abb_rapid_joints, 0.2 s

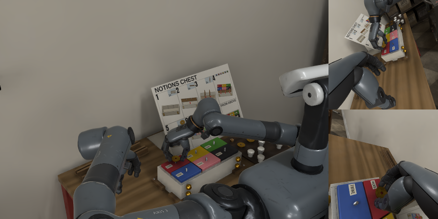R joints 48 41 -47 115 53 -71 22, 553 7 116, 1 2 -100, 66 75 2, 26, tips 17 24 124, 25 66 124, 6 65 124, -13 42 58. L joints 90 116 -83 136 125 -50 -28, 438 260 209, 1 0 -100, -52 85 0, 66, tips 17 -6 124, 27 -88 125, 6 -88 125, -13 -40 67. Torso joints 591. Base. Camera -333 623 936, 73 -47 -50, -54 -84 0
T_ROB_R: MoveAbsJ [47.6,40.7,-46.7,114.9,52.8,-71.2,21.6], vmax, fine, tool0;
T_ROB_R: g_MoveTo 25.5;
T_ROB_R: Set_thumb [16.8,23.5,123.7];
T_ROB_R: Set_index [25.3,66.1,124.3];
T_ROB_R: Set_middle [5.6,65.0,124.4];
T_ROB_R: Set_ring [-13.5,42.2,58.3];
T_ROB_L: MoveAbsJ [90.0,116.2,-82.8,136.1,125.1,-50.3,-28.0], vmax, fine, tool0;
T_ROB_L: g_MoveTo 65.5;
T_ROB_L: Set_thumb [16.6,-5.7,123.8];
T_ROB_L: Set_index [27.3,-87.8,125.0];
T_ROB_L: Set_middle [5.6,-87.6,124.5];
T_ROB_L: Set_ring [-13.1,-40.3,66.5];
Set_torso [591.3];
Set_base [0.0,0.0,0.0];

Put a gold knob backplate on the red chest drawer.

T_ROB_R: MoveAbsJ [47.7,40.6,-46.9,114.6,52.9,-71.4,21.5], vmax, fine, tool0;
T_ROB_R: g_MoveTo 11.0;
T_ROB_R: Set_thumb [17.8,31.0,122.1];
T_ROB_R: Set_index [25.2,63.0,123.8];
T_ROB_R: Set_middle [5.6,62.3,123.8];
T_ROB_R: Set_ring [-13.2,41.4,58.9];
T_ROB_L: g_MoveTo 65.8;
T_ROB_L: Set_thumb [16.8,-5.7,123.8];
T_ROB_L: Set_index [27.8,-88.4,125.0];
T_ROB_L: Set_ring [-13.2,-40.3,66.6];
